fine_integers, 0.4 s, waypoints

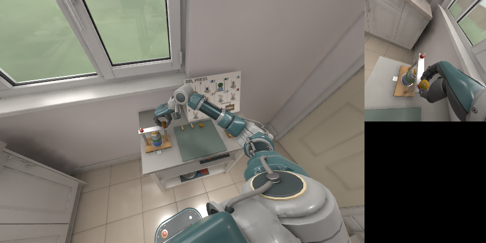R 541 -132 196, 0 1 -100, 53 85 1, 21, tips 13 28 124, 24 63 125, 6 66 125, -10 40 61, -21 40 55. Base. Head -26 51. Camera 121 -37 735, 56 -27 -78, -44 -90 0
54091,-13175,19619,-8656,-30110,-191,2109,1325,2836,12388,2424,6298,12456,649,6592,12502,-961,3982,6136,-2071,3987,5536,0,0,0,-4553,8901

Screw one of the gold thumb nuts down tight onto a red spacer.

54228,-13217,19482,-17318,-26024,-144,525,1994,6451,10784,2124,4797,11956,486,4703,11605,-958,4086,5670,-2115,4138,5214,4,-2,2,-4537,8899
